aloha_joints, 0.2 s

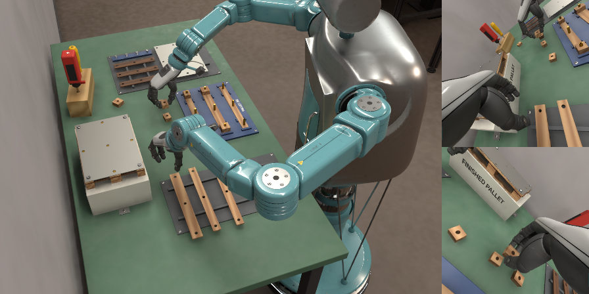R joints 86 43 -84 98 56 -59 41, 583 -162 67, 1 -1 -100, 94 35 1, 17, tips 16 31 124, 21 63 125, 4 62 125. L joints 92 44 -89 99 75 -51 17, 554 135 90, 0 0 -100, -74 68 0, 47, tips 15 -16 125, 21 -77 126, 4 -78 125. Torso joints 289. Base. Camera 447 1015 1016, -3 -71 -70, -100 4 0
[1.613, 0.767, -1.561, 1.736, 1.314, -0.898, 0.290, 0.49, 0.015, -0.016, 0.125, 0.021, -0.077, 0.126, 0.004, -0.078, 0.125, 1.495, 0.743, -1.474, 1.711, 0.986, -1.026, 0.722, 0.18, 0.016, 0.031, 0.124, 0.021, 0.063, 0.125, 0.004, 0.062, 0.125, 0.289, 0.000, 0.000, 0.000]

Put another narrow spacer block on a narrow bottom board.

[1.612, 0.767, -1.562, 1.735, 1.312, -0.898, 0.290, 0.49, 0.015, -0.015, 0.125, 0.021, -0.077, 0.126, 0.004, -0.078, 0.125, 1.525, 0.806, -1.487, 1.860, 1.073, -1.011, 0.618, 0.02, 0.017, 0.043, 0.120, 0.021, 0.056, 0.123, 0.004, 0.058, 0.123, 0.289, 0.000, 0.000, 0.000]
